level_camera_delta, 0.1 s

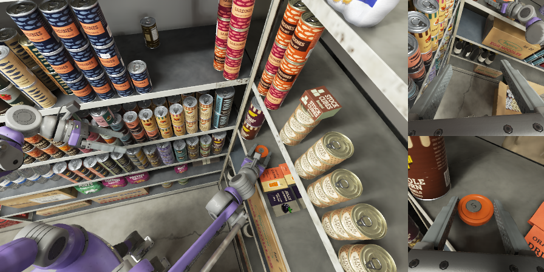R 265 757 357, 51 41 76, 83 0 -56, 57. L -263 571 295, 77 63 9, 43 -41 -81, 80. Camera 793, 2 87 49, 100 -2 0

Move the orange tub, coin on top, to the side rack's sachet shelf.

R500500500500500500513 L500500500
